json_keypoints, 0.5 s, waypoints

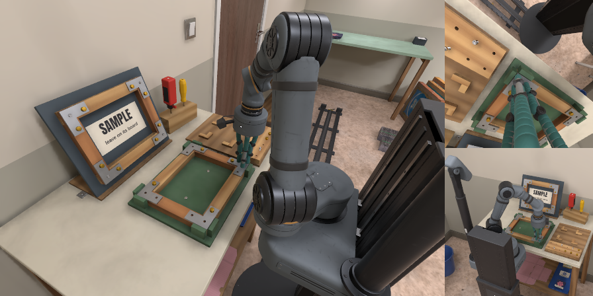R 308 -108 47, 0 0 -100, -98 18 0, 18. Base. Camera 124 487 582, 32 -72 -62, -89 -46 7
{"arm": {"points": [308.0, -107.5, 167.0, 327.2, -111.3, 47.1, 289.7, -104.3, 46.9]}, "base": [0.0, 0.0, 0.000]}

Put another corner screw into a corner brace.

{"arm": {"points": [308.2, -118.7, 182.0, 328.8, -122.7, 62.0, 288.3, -115.2, 61.9]}, "base": [0.0, -0.7, 0.000]}
